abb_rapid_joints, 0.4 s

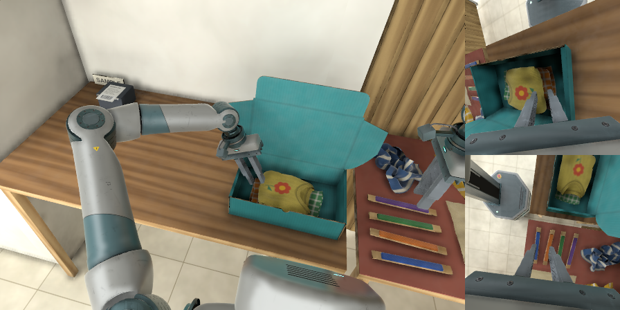R joints 134 51 -105 107 -58 101 -34, 499 -298 261, 0 1 -100, 100 0 0, 33. L joints 111 40 -111 101 121 -59 51, 611 113 76, 0 -44 -90, 0 90 -44, 28. Torso joints 528. Base. Camera -58 59 840, 70 14 -70, 23 -97 3
T_ROB_R: MoveAbsJ [133.7,51.2,-104.7,107.3,-58.3,100.9,-34.4], vmax, fine, tool0;
T_ROB_R: g_MoveTo 32.9;
T_ROB_L: MoveAbsJ [111.4,39.6,-111.2,101.1,120.9,-58.7,51.3], vmax, fine, tool0;
T_ROB_L: g_MoveTo 27.7;
Set_torso [528.4];
Set_base [0.0,0.0,0.0];

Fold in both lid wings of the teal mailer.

T_ROB_R: MoveAbsJ [133.7,51.2,-104.7,107.4,-58.3,100.8,-34.3], vmax, fine, tool0;
T_ROB_L: MoveAbsJ [119.3,35.0,-113.0,98.5,121.9,-68.1,54.3], vmax, fine, tool0;
T_ROB_L: g_MoveTo 30.7;
Set_base [0.0,0.1,0.0];
